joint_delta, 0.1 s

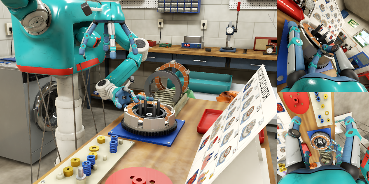R joints 129 93 -122 112 -65 82 93, 382 -405 1150, -1 0 -100, -50 87 1, 126, tips 0 -73 123, 72 0 123, 0 72 123, -72 0 123. L joints 67 -3 -111 86 -32 -82 -61, 391 -167 927, 83 -56 -2, 2 0 100, 0, tips 0 5 122, 81 0 120, 0 -5 122, -75 0 121. Torso joints 509. Base. Camera 657 -1074 1242, -26 92 -28, 96 28 2

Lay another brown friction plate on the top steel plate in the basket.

L495496494489485495508501t500493496i501500499m500511494r500500500 B500500500
